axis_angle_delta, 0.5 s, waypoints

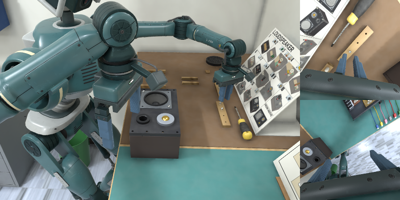R 382 -313 309, 0 0 -100, 0 -100 0, 110. L 542 232 73, -1 -1 -100, -68 -73 1, 20. Base. Camera 591 -676 656, -31 76 -57, 93 38 0

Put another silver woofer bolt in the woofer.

left position: 0.0 0.0 -4.5; rotation: 0.43 -0.79 -0.43 1.1
base: 0.0 0.0 0.0
